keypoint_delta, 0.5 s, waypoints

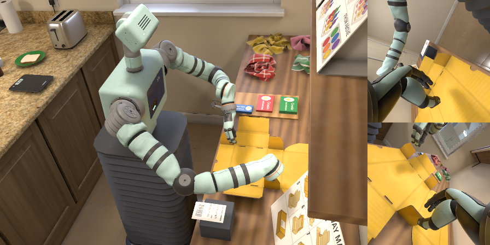R 228 1074 934, 15 99 6, 27 -10 96, 26, tips 13 20 105, 18 59 105, 4 59 105. L 97 1035 1118, 30 94 -15, 24 8 97, 29, tips 12 -18 105, 17 -60 105, 3 -60 105. Base. Camera 1162, -7 64 77, 99 11 0

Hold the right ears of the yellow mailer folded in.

R499501501505498509499500487t501509498i500492498m500496499 L397528412558467476562467492t501495499i500505500m500504500 B500501500
